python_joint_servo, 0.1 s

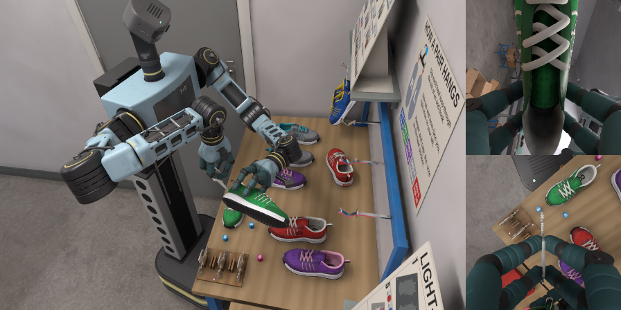R joints 123 50 -102 122 119 -89 1, 356 -141 1150, -7 4 -100, 36 93 1, 0, tips 19 -6 130, 19 6 130, -19 6 131, -19 -6 130. L joints 44 1 -42 77 -73 61 -64, 458 -187 1142, -20 -98 -3, 5 -4 100, 30, tips 18 24 129, 19 -22 129, -19 -23 129, -19 22 129. Torso joints 766. Base. Camera 806 -667 1835, -44 59 -67, 86 50 -12
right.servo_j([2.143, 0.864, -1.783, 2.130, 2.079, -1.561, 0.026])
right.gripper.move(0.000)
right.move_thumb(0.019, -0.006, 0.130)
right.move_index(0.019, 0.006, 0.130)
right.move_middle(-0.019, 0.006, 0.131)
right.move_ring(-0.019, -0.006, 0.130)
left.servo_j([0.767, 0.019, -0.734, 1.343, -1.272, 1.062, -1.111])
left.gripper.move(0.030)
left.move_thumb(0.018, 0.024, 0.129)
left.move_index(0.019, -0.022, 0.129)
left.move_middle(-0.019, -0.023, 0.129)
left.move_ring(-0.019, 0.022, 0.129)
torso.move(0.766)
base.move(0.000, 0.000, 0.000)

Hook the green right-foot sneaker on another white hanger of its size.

right.servo_j([2.151, 0.864, -1.777, 2.114, 2.100, -1.571, 0.068])
right.move_thumb(0.019, 0.018, 0.116)
right.move_index(0.019, -0.030, 0.101)
right.move_middle(-0.019, -0.032, 0.102)
right.move_ring(-0.019, 0.029, 0.101)
left.servo_j([0.734, 0.006, -0.732, 1.351, -1.272, 1.049, -1.191])
left.gripper.move(0.015)
left.move_thumb(0.018, 0.004, 0.122)
left.move_index(0.019, 0.008, 0.115)
left.move_middle(-0.019, 0.010, 0.113)
left.move_ring(-0.019, -0.010, 0.113)
